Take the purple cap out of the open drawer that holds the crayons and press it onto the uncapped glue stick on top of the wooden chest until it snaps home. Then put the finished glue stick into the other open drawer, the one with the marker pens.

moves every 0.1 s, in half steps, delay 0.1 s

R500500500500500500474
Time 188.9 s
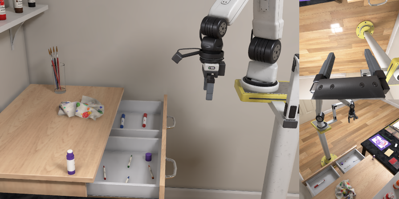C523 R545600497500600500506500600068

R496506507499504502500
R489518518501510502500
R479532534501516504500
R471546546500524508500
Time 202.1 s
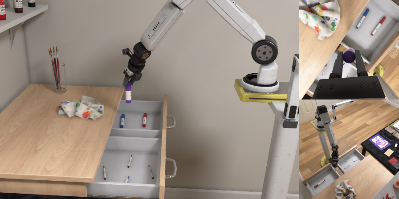C523 R482640623469587539579500561026

R520588549
R510606523
R504612509
R499608502
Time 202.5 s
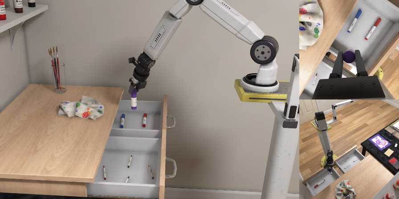C523 R485656632470587540580500560026

R499600498
R499588498
R500576500
R500560500
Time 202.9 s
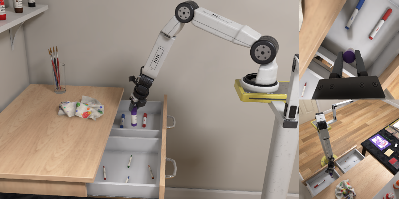C523 R485677632470587540580500560026

R500546500
R498530499
R500518500
R500508500
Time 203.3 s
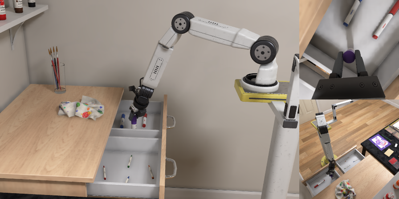C523 R485688632470587540580500560026

hold
hold
R500500500
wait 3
R500500500500500500519
hold
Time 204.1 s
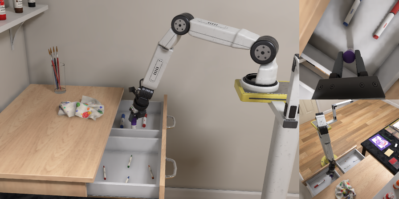C523 R485688632470587540580500560026

hold
hold
R501496498
R504482493
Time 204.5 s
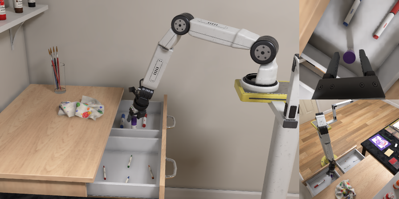C523 R485688632470587540580500560045

R508462488
R512440487
R512422487
R509414490
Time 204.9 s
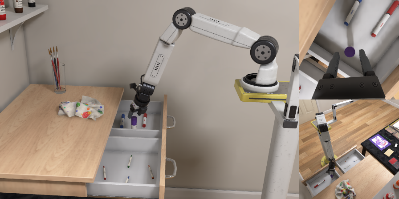C523 R487681630470587540580500560045

R503418495
R501436498
R500456500
R500478500
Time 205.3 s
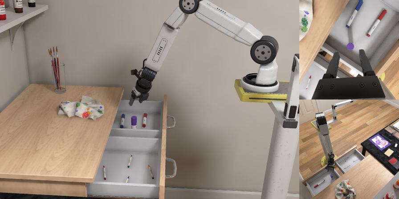C523 R488665629470587540580500560045

hold
hold
hold
hold
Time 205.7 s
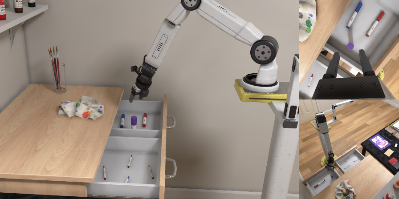C523 R488662629470587540580500560045

hold
hold
hold
hold
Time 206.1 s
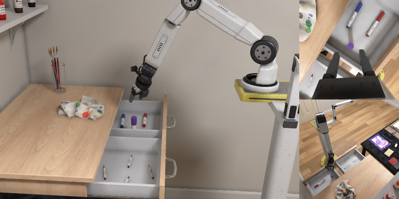C523 R488662629470587540580500560045

hold
hold
hold
hold
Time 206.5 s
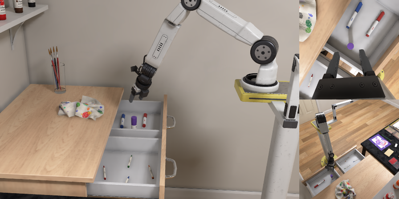C523 R488662629470587540580500560045

done
